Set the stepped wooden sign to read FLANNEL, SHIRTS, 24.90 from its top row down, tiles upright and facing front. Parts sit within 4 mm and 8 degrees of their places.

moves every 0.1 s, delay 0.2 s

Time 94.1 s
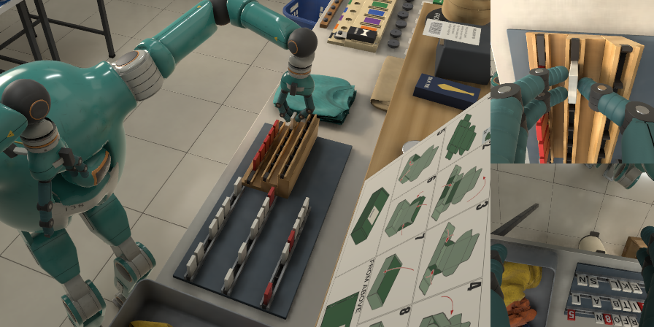C545 R414679408500600501514499599126t500425646i512574647m488574647e365639353 L534716518497600503592504461010t500515646i512488647m488488647e484663570

L485482479499500499500
L477490468
L471499461499499500500m500500499
L469506457
L469510457499500500500
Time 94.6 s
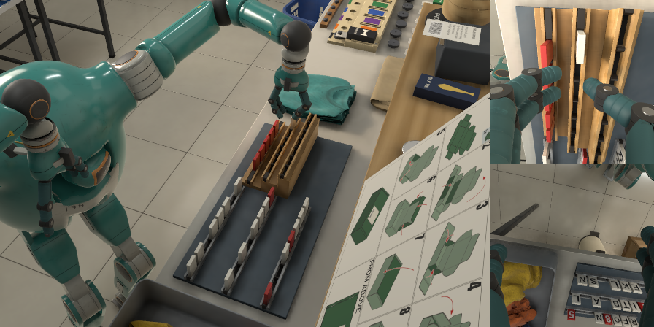C545 R414679408500600501514499599126t500425646i512574647m488574647e365639353 L528709510499600502592502461021t500519646i512482647m488481647e485663568

L468512457
L468512457499500500500
L469512457
L469512458499500500500
L470511460
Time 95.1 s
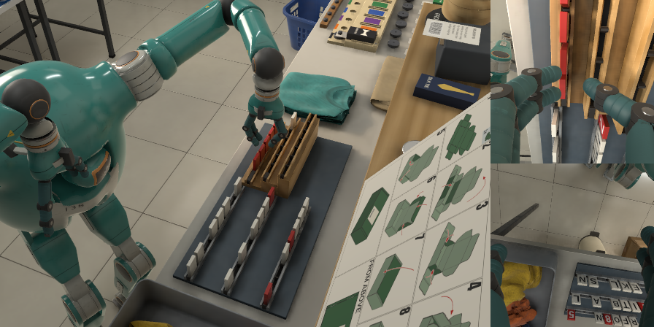C545 R414679408500600501514499599126t500425646i512574647m488574647e366639353 L511714486499600502592502461021t500519646i512482647m488481646e494657558

L473510464498499500500e515488466
L481507473
L489504483499500499500
L494503493
hold
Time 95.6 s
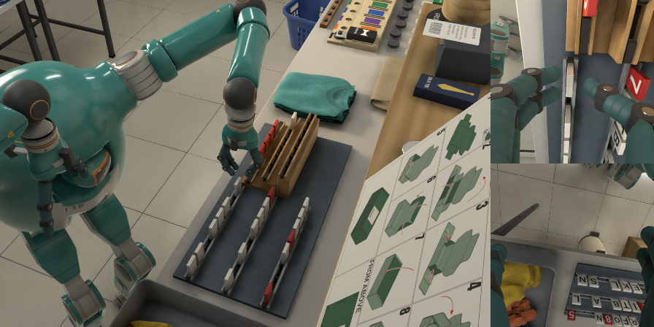C545 R414679408500600501514499599126t500425646i512574647m488574647e366639353 L497719467500600500593500462021t500519646i512482647m488481646e503652541

hold
hold
L501508501t500495500i500506499m500505500
L501515501
L501517501t500495500i500506500
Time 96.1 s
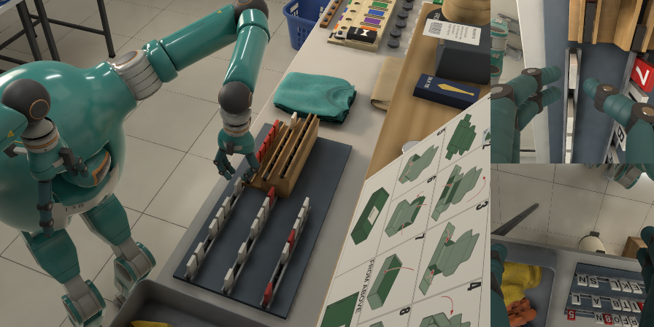C545 R414679408500600501514499599126t500425646i512574647m488574647e366639353 L496720465500600500592500462021t500519646i512482647m488481646e504651538

L500513500t500495500i500505500m500505500
L500507500t500495500i500505500m500505500
Lt500495500i500505500m500505500
Lt500500499i500501500m500505500
Lt500496498i500503499m500502499
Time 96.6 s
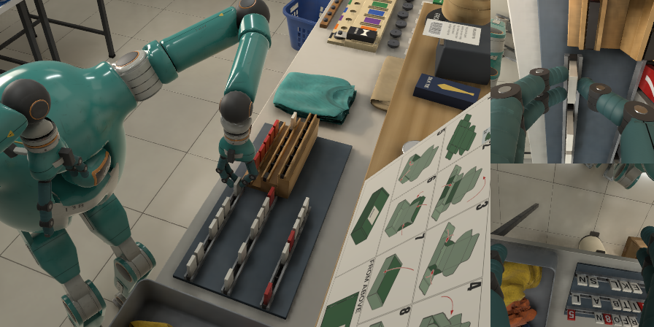C545 R414679408500600501514499599126t500425646i512574647m488574647e366639353 L496727465500600500592500462006t500512646i512489647m488488647e505653537

L500501500t500489495i500508496m500506497
L500500500t500483492i500512494m500510495
L500494500i500512494m500511495
L500485500500500501500i500512495
L501471500
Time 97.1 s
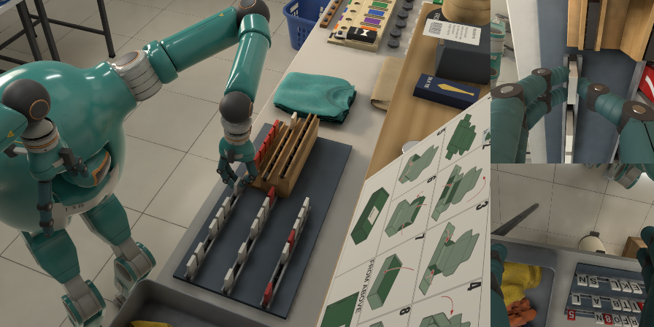C545 R414679408500600501514499599126t500425646i512574647m488574647e366639353 L496727465500600500592500462003t500511645i512491646m488490646e505653538

L501459500
L500454500
L502456503
L510466513501500501500
L520478524
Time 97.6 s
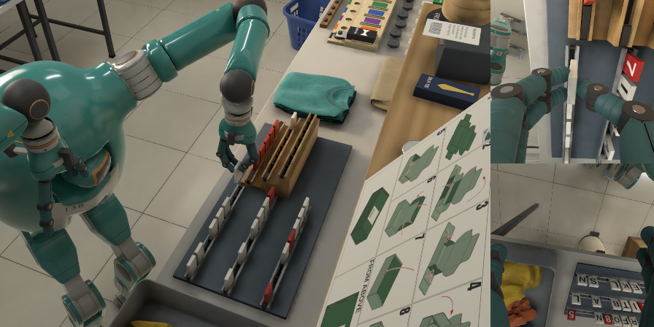C545 R414679408500600501514499599126t500425646i512574647m488574647e366639353 L496710465499600500592501462003t500510645i512491646m488490646e503650540

L528490534
L532498540
L533502543501500501500
L533503543
L534504543
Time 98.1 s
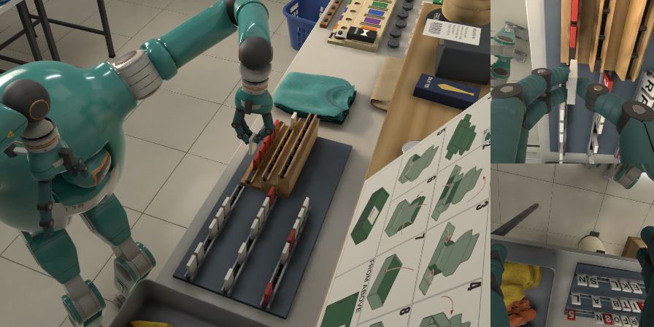C545 R414679408500600501514499599126t500425646i512574647m488574647e366639353 L507700479498600500592502462003t500510645i512491646m488490646e497654552

L534503542e487514520
L532503540
L528503535501500500500
L521503527
L513501516
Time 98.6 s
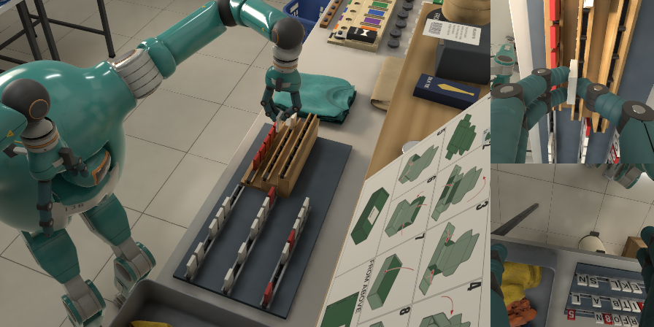C545 R414679408500600501514499599126t500425646i512574647m488574647e365639353 L525701502497600500592503462003t500510645i512491646m488490646e489661564

L506500507
hold
L500500500
hold
L500502500
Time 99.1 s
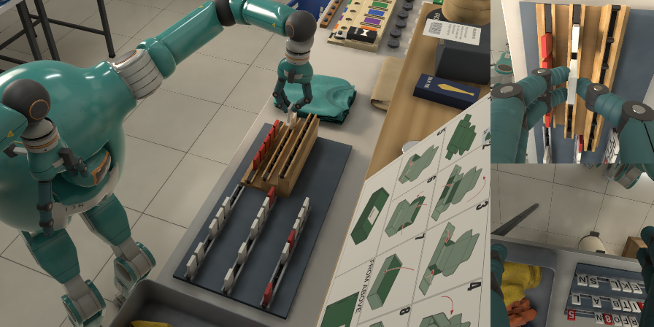C545 R414679408500600501514499599126t500425646i512574647m488574647e365639353 L531702510497600501592504462003t500510645i512491646m488490646e487662566

L499510499
L499520499
L500525499
L500524500
L500519500
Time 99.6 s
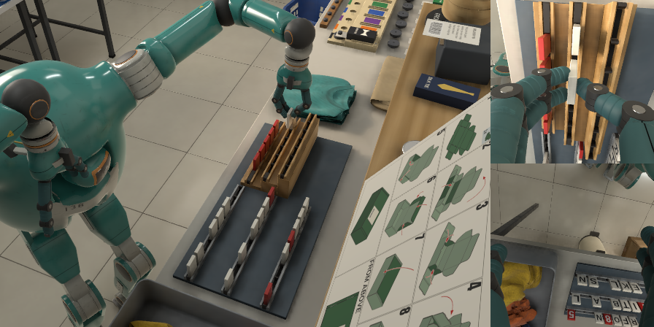C545 R414679408500600501514499599126t500425646i512574647m488574647e365639353 L531708510497600502592504462003t500510645i512491646m488490646e487662566

L500513500
L500510500
L500509500e500504501
L500506500
Li500513494m500512494
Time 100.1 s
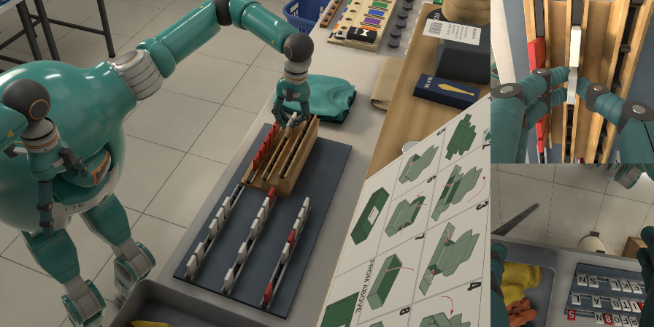C545 R414679408500600501514499599126t500425646i512574647m488574647e365639353 L531716510497600502593504462003t500510645i512491646m488490646e486662567

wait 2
Lt500493497i500506498m500506498
L499500500t500499500i500500501m500500501
Lt500501500i500498500m500499500
L500500499t500503500i500497500m500497500
L500499499t500504499i500497499m500496499
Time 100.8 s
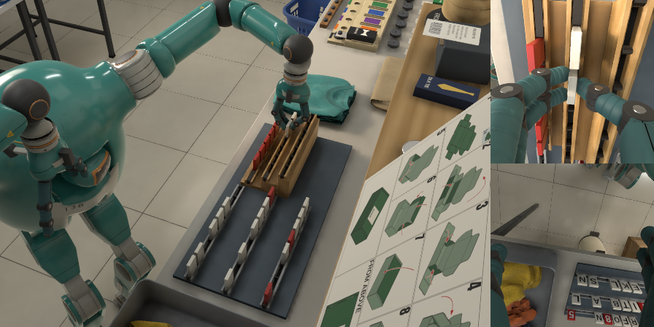C545 R414679408500600501514499599126t500425646i512574647m488574647e365639353 L531717510497600501593503462005t500511645i512490647m488489647e486663567

L500497500t500507500i500493500m500493500
L500492500
L499486497
L496482486
L492481473
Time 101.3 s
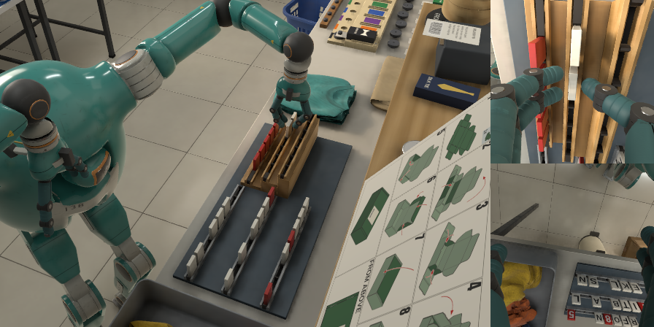C545 R414679408500600501514499599126t500425646i512574647m488574647e365639353 L531715509497600501593504462019t500518645i512483647m488483646e486663567

L488486459499500499500
L486493451
L485498449
L485500448
L485502448
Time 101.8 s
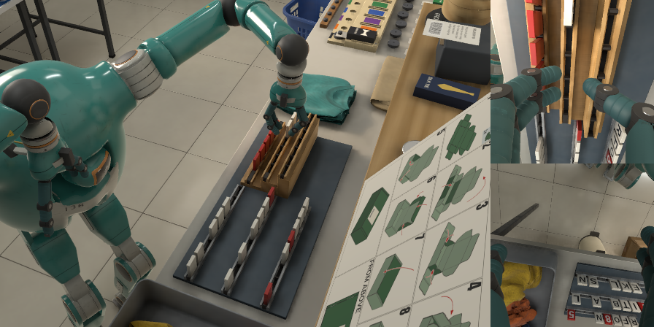C545 R414679408500600501514499599126t500425646i512574647m488574647e365639353 L525708491498600501593502462020t500519645i512482647m488482646e493658559

L485504449499500499500
L485510450e515487460
L486516452
L487520457499500499500
L489522463
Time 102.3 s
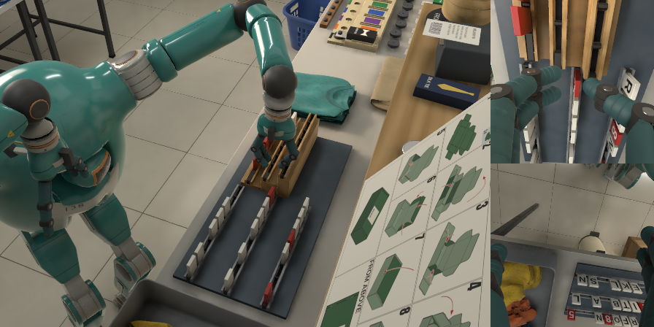C545 R414679408500600501514499599126t500425646i512574647m488574647e366639353 L517711463499600501593502462020t500519645i512482647m488482646e504651539

L492518473
L495511483
L498505492499500499500
hold
hold
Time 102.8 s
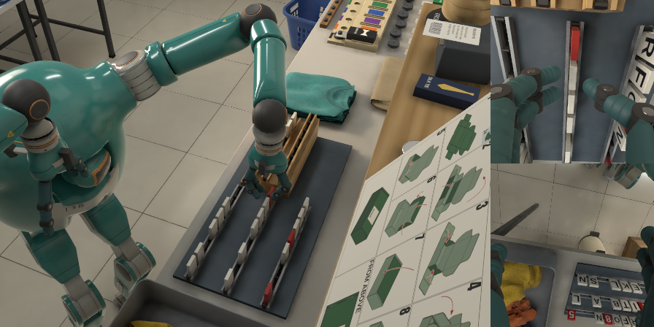C545 R414679408500600501514499599126t500425646i512574647m488574647e366639353 L513720448499600500593501462020t500519645i512482647m488482646e508649522

hold
L500508501t500496500i500506500m500505500
L500517501500501500500
L500518501t500496500i500506500m500505500
L500514500t500496500i500506500m500505500
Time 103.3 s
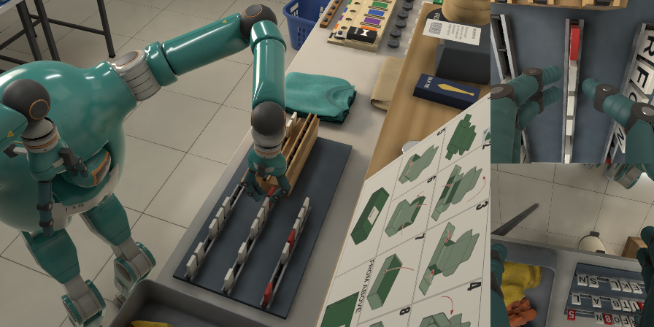C545 R414679408500600501514499599126t500425646i512574647m488574647e366639353 L513722448500600500593500462016t500517645i512484647m488484647e509650522

L500508500t500496500i500506500m500505500
Lt500496500i500506500m500505500
Lt500498500i500501499m500505500
Li500502499m500501500
Lt500493497i500507497m500504498
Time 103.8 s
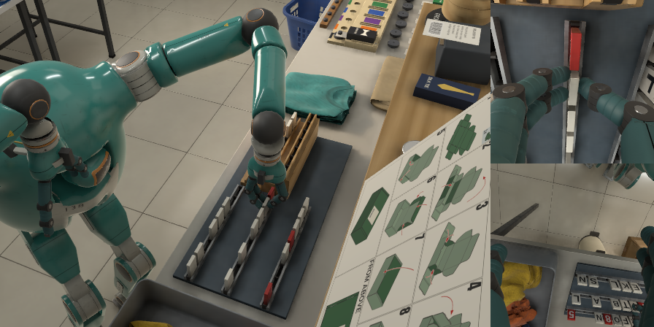C545 R414679408500600501514499599126t500425646i512574647m488574647e365639353 L513727448500600500592500461005t500513646i512491648m488490647e509652521

L500499500t500487494i500512495m500509495
L500493500t500484492i500514494m500512494
L500485500e497492500
L500471500501500501500
L501460503
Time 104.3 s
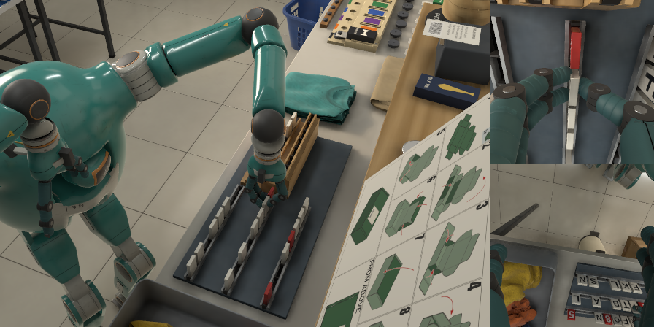C545 R414679408500600501514499599126t500425646i512574647m488574647e365639353 L513725448500600500592500461003t500512645i512492647m488491646e509651521

L504457514
L507460526
L510466538500499501500
L513475545
L514486549501500501500
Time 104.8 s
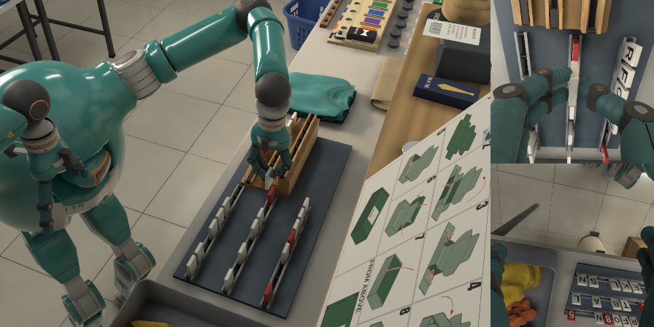C545 R414679408500600501514499599126t500425646i512574647m488574647e365639353 L515705456499600500592501461003t500511645i512492647m488491646e506647528

L514495552
L514502553
L515505553501500501500
L514505550
L513504545
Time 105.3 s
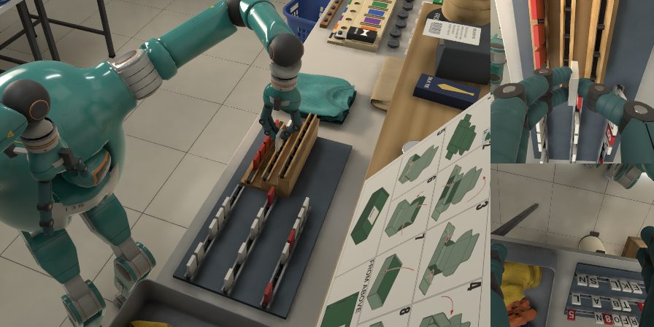C545 R414679408500600501514499599126t500425646i512574647m488574647e365639353 L522700483498600501592502462003t500511645i512492647m488491646e498653550

L510503533e488512518
L506502520501500501500e494509510
L503501509
hold
hold
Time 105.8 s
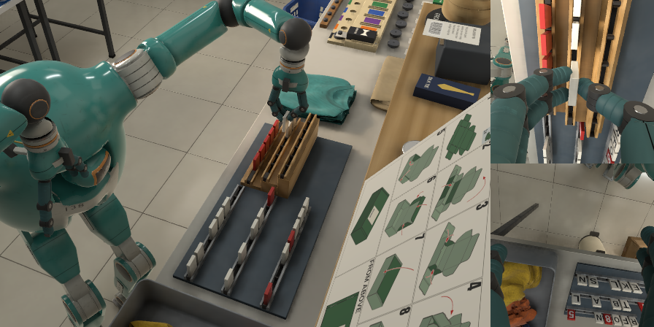C545 R414679408500600501514499599126t500425646i512574647m488574647e365639353 L527702501496600501592504462003t500511645i512492647m488491646e491660562

hold
L499511500501499499500
L499522500501498499500
L500527500
L500525500
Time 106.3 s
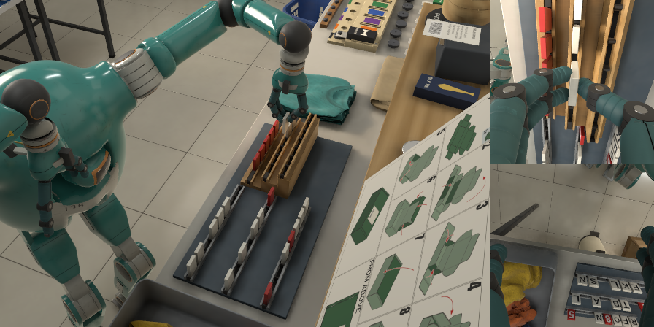C545 R414679408500600501514499599126t500425646i512574647m488574647e365639353 L527705502497600502593504463003t500511645i512492647m488491646e491660563

L500520500
L500513500
L500510500
L500509501
L500505500
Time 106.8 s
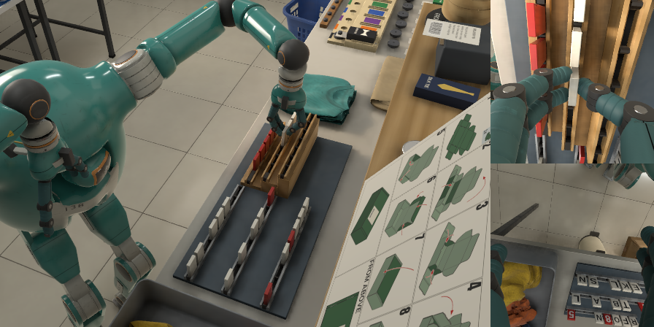C545 R414679408500600501514499599126t500425646i512574647m488574647e365639353 L527716501497600502593504463002t500511645i512492647m488491646e490661564

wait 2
Lt500489495i500510496m500508496
L500500500t500496499i500503499m500503499
Lt500501500i500499500m500499500
L500500500t500502500i500498500m500498500
L500499500t500503500i500497500m500497500
L500497500t500504500i500496500m500496500
L500493500t500507500i500492500m500493500
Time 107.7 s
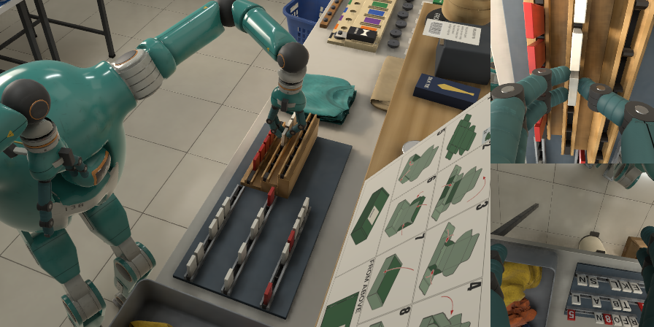C545 R414679408500600501514499599126t500425646i512574647m488574647e365639353 L527717502497600502593504463006t500513645i512490647m488489646e490661564

L500488499t500504500
L501481492499500500500
L503477484
L505482471500500499500
L507490458500501499500
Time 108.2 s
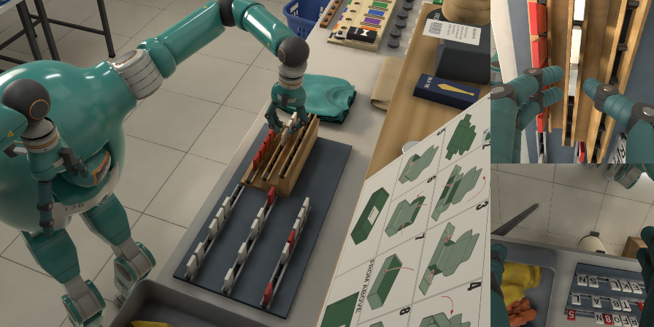C545 R414679408500600501514499599126t500425646i512574647m488574647e365639353 L527712500497600502593503463020t500519645i512482647m488483646e490660563

L509497452
L509502452
L508508452499500499500
L508512453e515489460
L508516455499500499500
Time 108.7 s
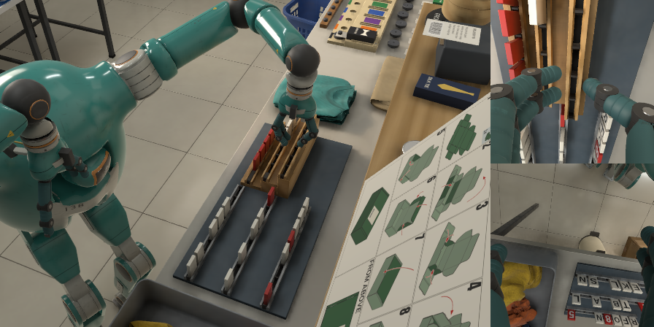C545 R414679408500600501514499599126t500425646i512574647m488574647e365639353 L531707479498600502593503462020t500519645i512482647m488482646e501653546

L508518456499500498500
L507520460
L507517465
L505512475499501499500
L502508485
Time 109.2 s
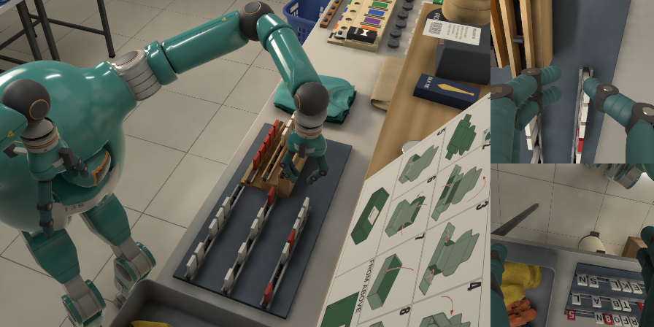C545 R414679408500600501514499599126t500425646i512574647m488574647e365639353 L535716455499600501593501462020t500519645i512482647m488482646e508650524

L501504494
hold
hold
hold
L500508500t500496500i500506499m500504500
L501516500
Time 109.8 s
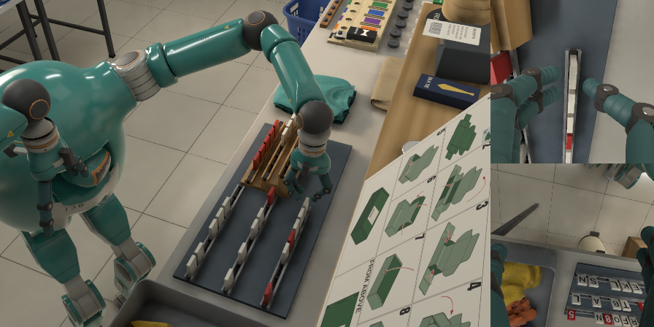C545 R414679408500600501514499599126t500425646i512574647m488574647e365639353 L537720447500600500592500462020t500519645i512482647m488482646e510651517

L501518500t500496500m500504500
L500513500t500496500i500505500m500504500e500500498
L499507500t500496500i500504500m500504500
Lt500496500i500504500m500504500
Lt500496500i500505500m500504500
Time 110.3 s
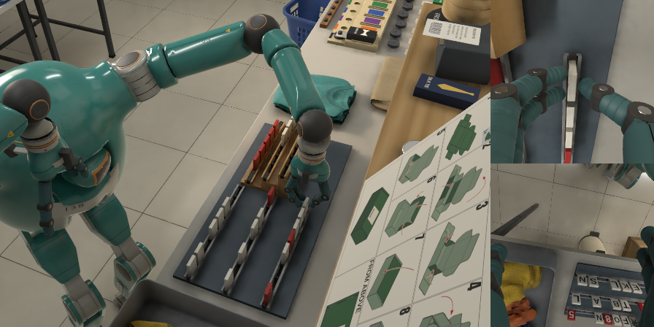C545 R414679408500600501514499599126t500425646i512574647m488574647e365639353 L537727447500600500592500462010t500514645i512488646m488486646e511653516

Lt500501500i500499500m500505500
Lt500497499i500502499m500502499
Lt500490496i500507497m500506497
L500494500t500484493i500512495m500509496
L500485500t500484492i500512494m500510495
